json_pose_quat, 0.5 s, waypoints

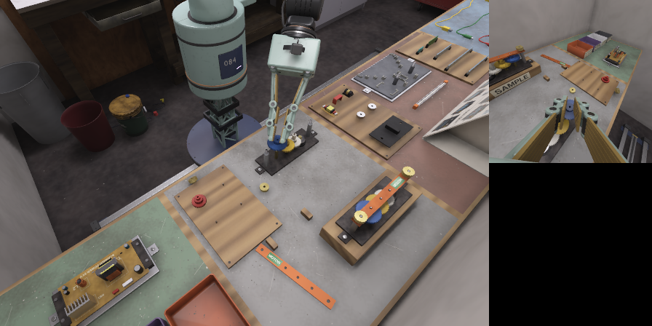R 647 -224 107, 39 -60 -70, -83 -55 0, 17. Camera 1000 -601 648, -49 36 -79, 63 77 -4
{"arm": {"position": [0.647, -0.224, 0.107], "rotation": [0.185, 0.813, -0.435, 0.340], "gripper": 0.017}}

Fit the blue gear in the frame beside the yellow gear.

{"arm": {"position": [0.647, -0.224, 0.097], "rotation": [0.183, 0.814, -0.435, 0.340], "gripper": 0.000}}
